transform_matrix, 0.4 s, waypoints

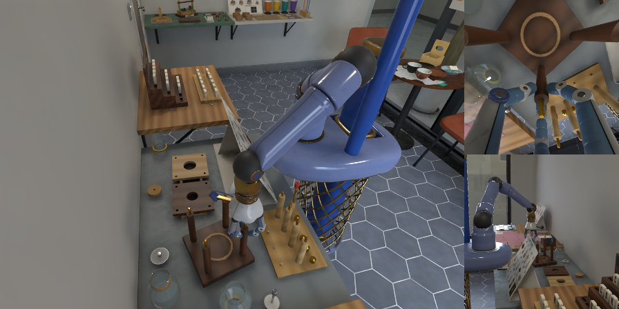R 387 359 159, 0 0 -100, -87 -49 1, 20, tips 0 -18 147, 15 9 147, -17 9 147. Base. Camera 522 784 815, -17 -75 -64, -98 20 2
matrix: 0.495 -0.869 -0.004 0.387 -0.869 -0.495 -0.004 0.359 0.002 0.005 -1.000 0.159; gripper: 0.020; thumb: 0.000 -0.018 0.147; index: 0.015 0.009 0.147; middle: -0.017 0.009 0.147
base: 0.000 0.000 0.000

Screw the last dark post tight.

matrix: 0.927 -0.374 -0.002 0.386 -0.374 -0.927 -0.007 0.359 0.000 0.007 -1.000 0.159; gripper: 0.029; thumb: 0.000 -0.022 0.147; index: 0.021 0.012 0.147; middle: -0.020 0.011 0.146
